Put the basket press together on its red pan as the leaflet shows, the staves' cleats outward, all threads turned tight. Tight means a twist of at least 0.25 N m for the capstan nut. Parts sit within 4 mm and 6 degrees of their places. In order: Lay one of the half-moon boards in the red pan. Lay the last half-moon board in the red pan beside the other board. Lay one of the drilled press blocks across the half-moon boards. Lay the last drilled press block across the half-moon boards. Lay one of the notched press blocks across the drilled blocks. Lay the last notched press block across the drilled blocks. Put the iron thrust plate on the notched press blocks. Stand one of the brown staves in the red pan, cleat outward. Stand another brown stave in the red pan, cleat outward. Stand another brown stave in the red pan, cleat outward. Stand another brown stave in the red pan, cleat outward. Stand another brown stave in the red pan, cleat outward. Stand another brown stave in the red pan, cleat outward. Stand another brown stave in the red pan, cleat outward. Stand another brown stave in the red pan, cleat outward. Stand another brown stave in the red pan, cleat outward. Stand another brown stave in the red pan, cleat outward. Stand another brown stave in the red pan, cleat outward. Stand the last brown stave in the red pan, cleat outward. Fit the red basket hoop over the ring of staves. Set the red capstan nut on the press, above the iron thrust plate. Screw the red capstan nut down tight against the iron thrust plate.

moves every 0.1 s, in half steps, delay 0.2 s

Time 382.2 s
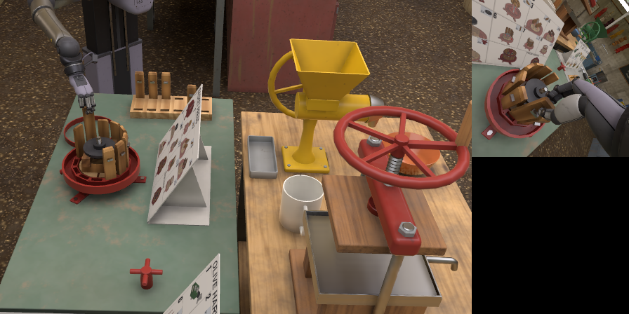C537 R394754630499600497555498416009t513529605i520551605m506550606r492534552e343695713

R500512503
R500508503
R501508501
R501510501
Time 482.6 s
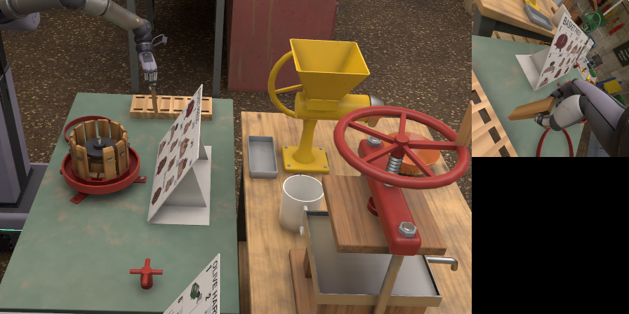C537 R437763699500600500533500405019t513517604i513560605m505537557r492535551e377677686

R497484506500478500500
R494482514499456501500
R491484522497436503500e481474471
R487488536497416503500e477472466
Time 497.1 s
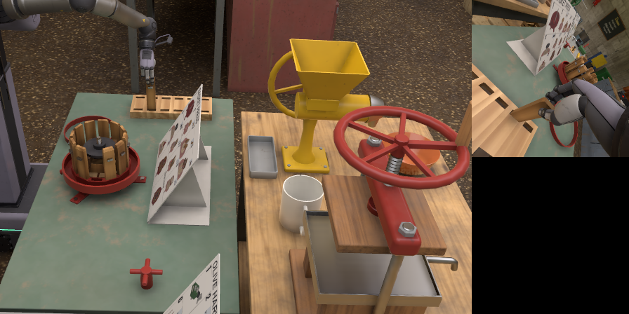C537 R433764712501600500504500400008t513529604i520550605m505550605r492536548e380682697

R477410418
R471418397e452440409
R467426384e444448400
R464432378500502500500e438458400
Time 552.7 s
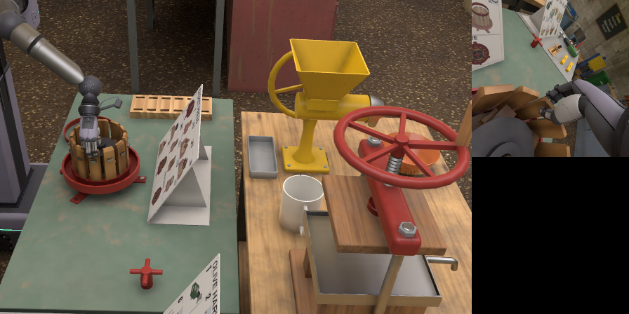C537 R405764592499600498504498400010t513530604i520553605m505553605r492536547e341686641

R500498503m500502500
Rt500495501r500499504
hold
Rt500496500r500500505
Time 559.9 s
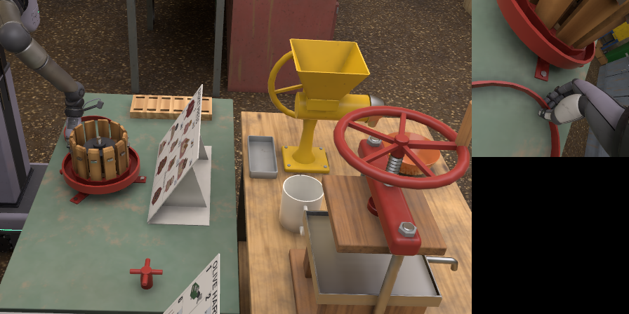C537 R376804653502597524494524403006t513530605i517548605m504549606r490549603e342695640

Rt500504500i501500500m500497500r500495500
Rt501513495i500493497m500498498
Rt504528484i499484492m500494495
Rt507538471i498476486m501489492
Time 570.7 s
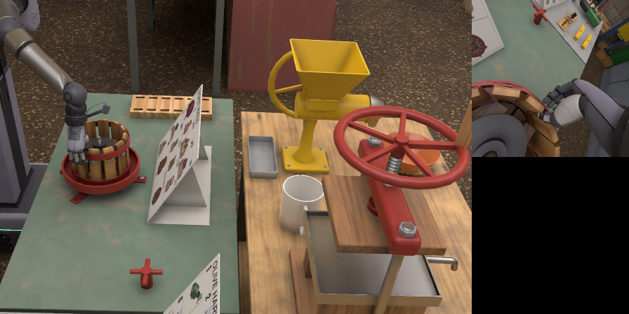C537 R399767589508595531493531405015t513524604i518552605m504552605r489552602e339690640

R497438503
R498426504t499501500
R497438503t500502500
R499460501t501502500
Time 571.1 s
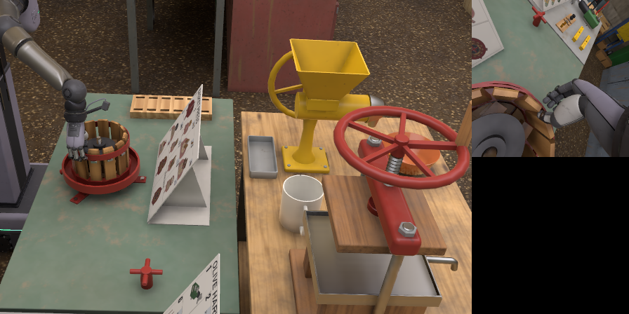C537 R399760589508595531493531405015t512524604i518552605m504552605r489552602e336687639

hold
hold
R500496503
hold
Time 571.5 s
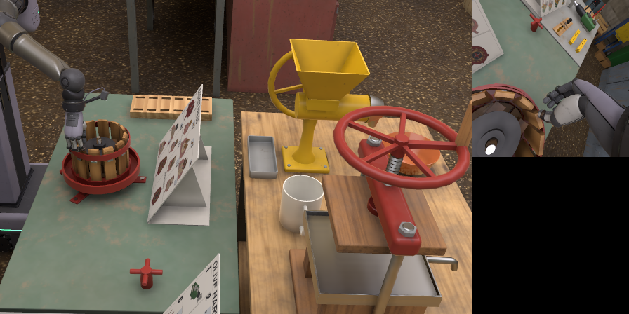C537 R398754588508595531493531405013t512526604i518552605m504552605r489552602e335686639

hold
Rt500499501i500502501
Rt500492502i499511503m500494495r501496498
Rt500479502i498524502m501485480r502485487
Rt500469499i496531498m501484465r502479469
Rt500471497i496526496m502492465r501486464
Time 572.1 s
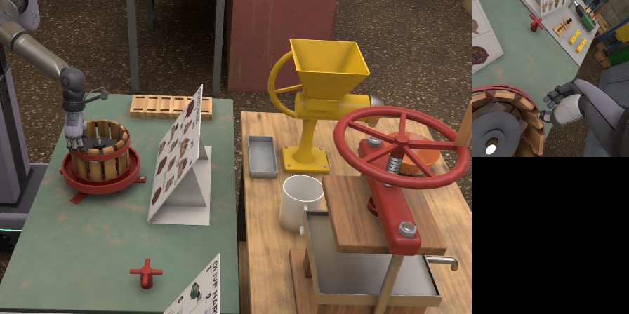C537 R399754589508595531493531405023t512519606i517563608m504545598r490547598e335686639

Rm501498480r500497469
Rm500501491r501501484
Rm500500496r501500494
Rr500500497
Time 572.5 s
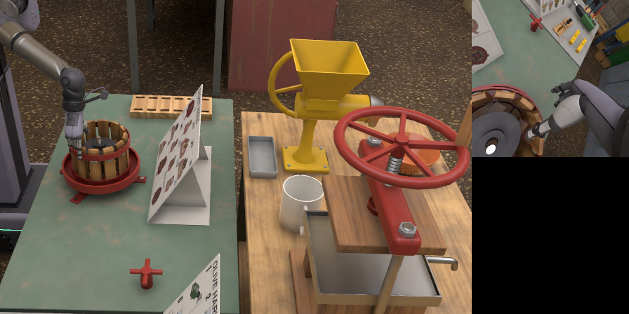C537 R399754589508595531493531405059t512491604i513589604m505536565r491534559e335686639

B500498501
B500493502
B500485504
B499476506
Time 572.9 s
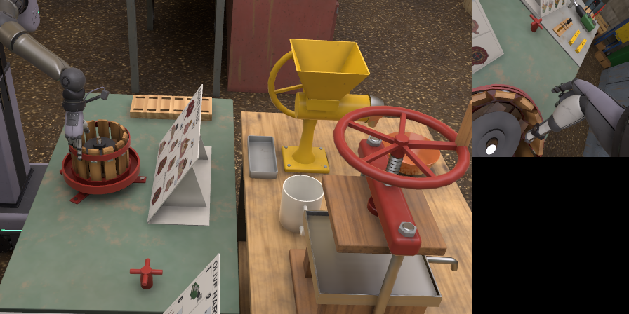C537 R399754588507595531493531405060t512490603i513589604m505536562r491534556e335686638

B499467509
B499460511
B499453512
B499447514
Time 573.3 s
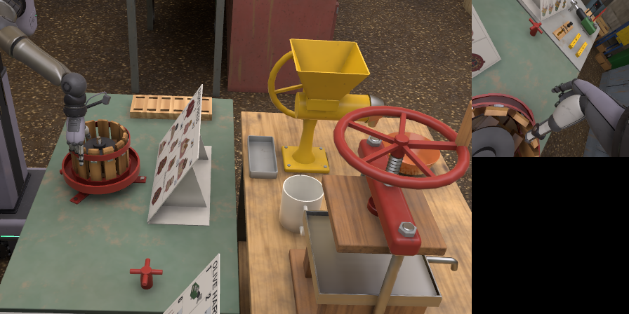C537 R403754578507595531495531405060t512490603i513589604m505536562r491534556e338686626

B500441516
B500437517
B499433518
B499431518
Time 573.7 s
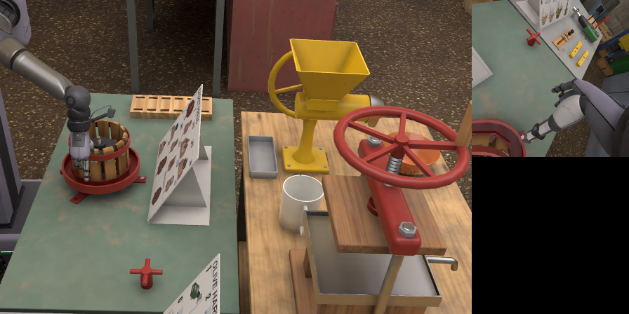C537 R411754558505595531500531405060t512490603i513589604m505536562r491534556e344686604

B499429519
B499428519
B499427520
B499429519
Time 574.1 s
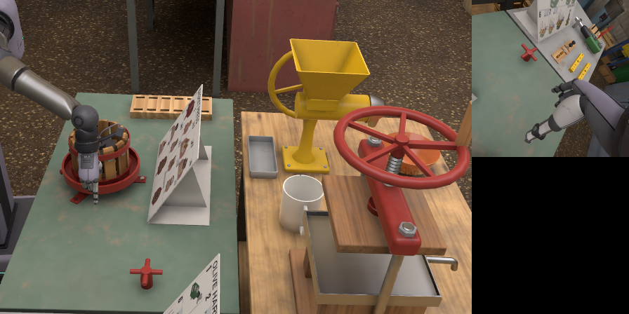C537 R422754535504595531505531405060t512490603i513589604m505536562r491534556e352686577

B499432518
B500435517
B500439517
B499444515
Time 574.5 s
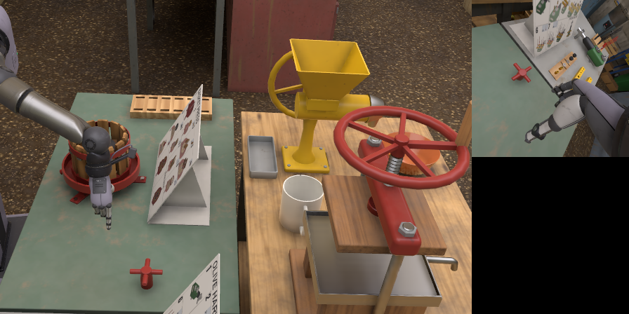C537 R434754513502595532510531406060t512490603i513589604m505536562r491534556e362686551

B499450513
B499456512
B499463510
B499471508
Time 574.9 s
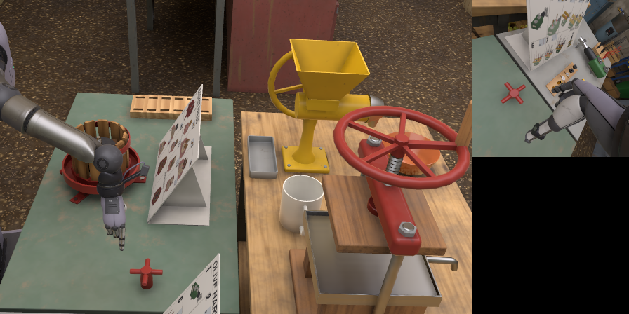C537 R444754497501595532514531406060t512490603i513589604m505536562r491534556e371686532

B500479505
B500488503
hold
hold
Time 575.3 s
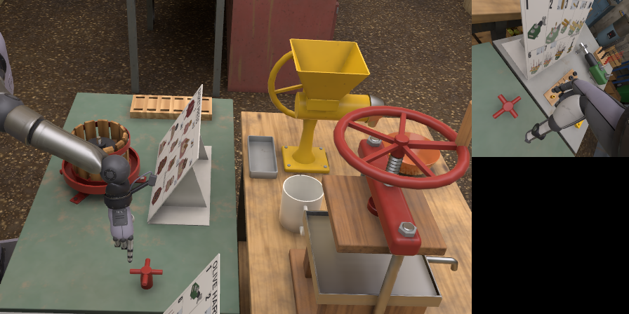C537 R448754490500595532515531406060t512490603i513589604m505536562r491534556e374686524

hold
hold
hold
hold
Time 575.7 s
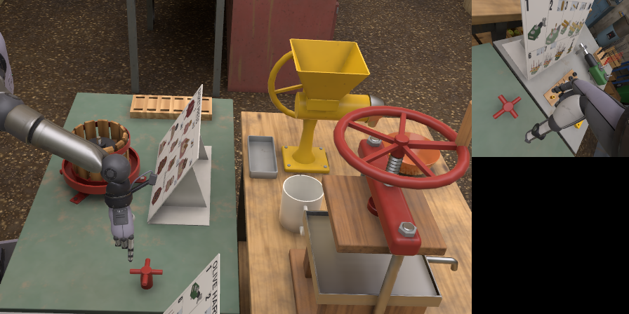C537 R448754491500595532516531406060t512490603i513589604m505536562r491534556e374686524

hold
hold
R498484504499498499500t501504501i500496501
R501474507497494500500t501508501i500491501
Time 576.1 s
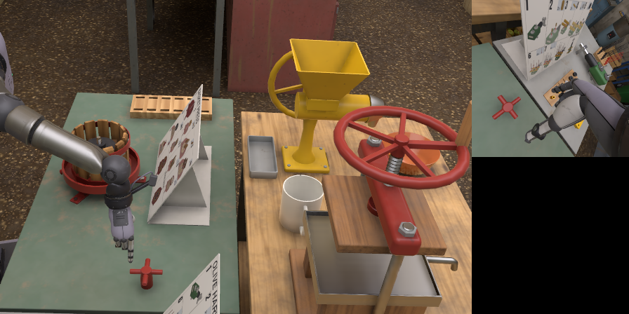C537 R448754491500595532516531406060t512490603i513589604m505536562r491534556e374686524

R508492517492482500500t500515501i499489501
R516524529483466499500t500513500i500487500
R524566541473444495500t500511500i500488500
R530598548464426490500t500505500i500493500
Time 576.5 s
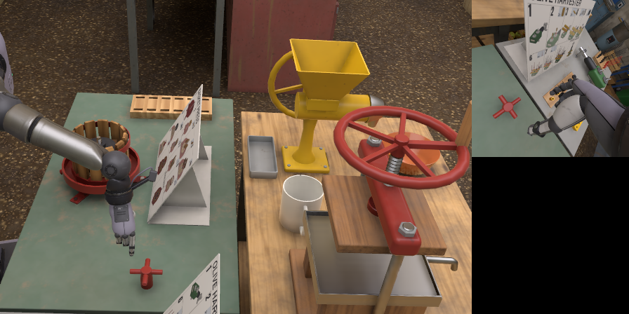C537 R449753492498596528523527407041t513503605i512577605m505536562r491534556e374685524

R530618551462420486500t501521498i502478498m500500498r500500498
R528628548465422483500t500509500i500492500m500501500r500500499
R517624539477442486500t501522496i502481496m500500498r500500498
R507612526488464492500t499491501i499511501m500500501r500500501
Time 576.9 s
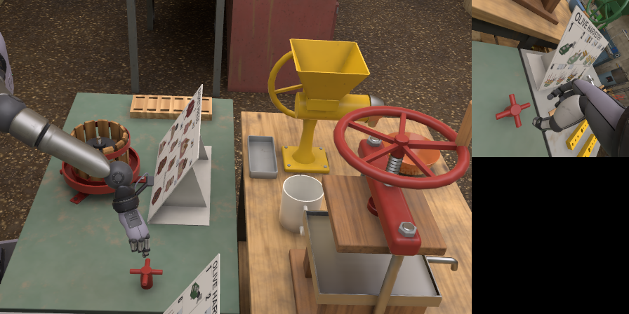C537 R454771499497600506561506421016t513519604i514558605m505536561r491534554e376688525

R502576514496484496500m500500501
R500540506t499486501
hold
hold
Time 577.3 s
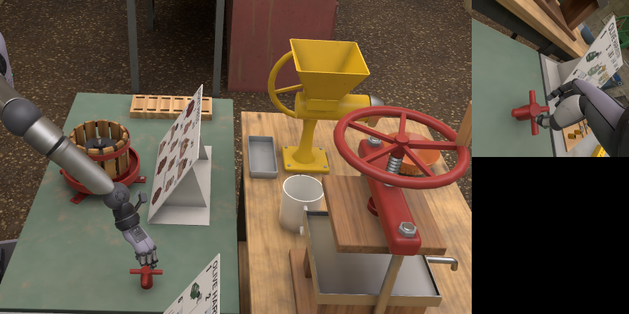C537 R456785501500600500572500431027t512512605i513568606m505537562r491534555e382693529

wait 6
R499498501
hold
hold
R499516501t500503500i500498500
R499532501t501508499i501493499m500500499r500500499
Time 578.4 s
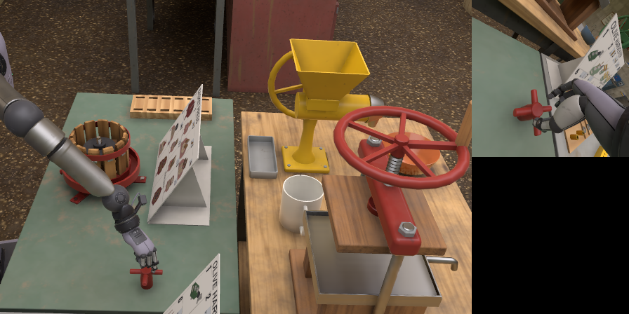C537 R456786501500600500572500431030t512510604i513569606m505537562r491534555e382693529

R499546501t500504500i500495499m500500501r501500500
R499548501t500504500i500496500m500500501
R497534503t500509499i500492499m500500499r500500499
Rt500502500i500497500m500500499r499500500
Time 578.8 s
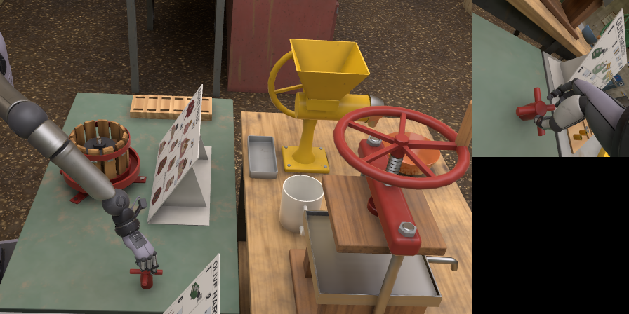C537 R456791501500600500572500431022t513515604i513563605m505537562r492534555e385697532

R499504501t500498500i500502500m499500500
Rt500500501i500499500m500500501r500500501
Rt501507499i501492499m500500499r500500499
Rt501515497i501485497m500500497r501500497
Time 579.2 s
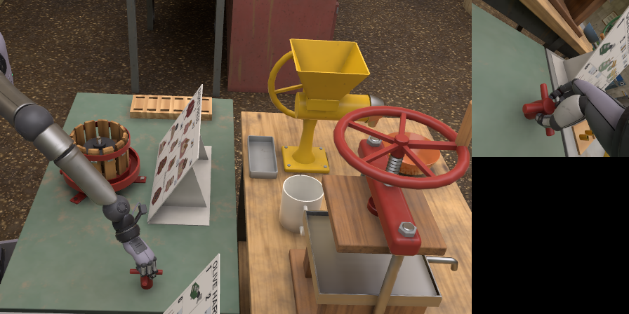C537 R456795501500600500572500431019t513517604i513562605m505537562r491534555e387699533

Rt501517496i501485496m500500497
Rt501517496i501485496m500500497
Ri502485496m500500497r500500498
Rr500500498
